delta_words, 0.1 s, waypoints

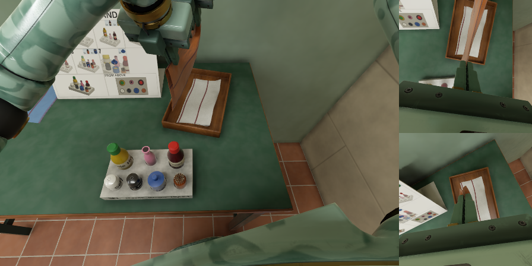R -10 227 525, 13 86 49, 97 -1 -24, 2. L -59 227 350, 11 91 41, 97 0 -24, 2. Base. Head -15 56. Camera 1326, 0 83 56, 100 0 0

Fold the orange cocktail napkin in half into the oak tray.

R left 7 down 17 away 24 ccw 1 close 1 L left 6 down 17 away 24 tipaway 0 close 2 B500501500 E502500
